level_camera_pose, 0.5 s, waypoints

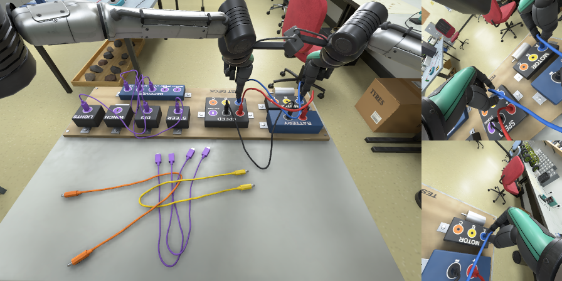R 266 322 456, 1 100 0, 25 -1 97, 0, tips 15 37 125, 16 52 126, 7 45 63, -10 42 56, -22 41 51. L 82 316 445, -1 100 0, -26 0 -97, 7, tips 15 -31 124, 16 -62 126, 6 -43 75, -10 -40 66, -21 -39 59. Base. Head 0 40. Camera 400, 0 77 64, 100 0 0
R566580364501600500525499597000t500500500i500500500m500500500r500500500l500500500 L520579361499600500474500403007t500500500i500500500m500500500r500500500l500500500 B500500500 E500500

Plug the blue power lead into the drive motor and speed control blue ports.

R567582364501600500525500597000t503522492i504478490l501499501 L521579361499600500474500403000t500494500i500507500r500500499l500500499 E501500
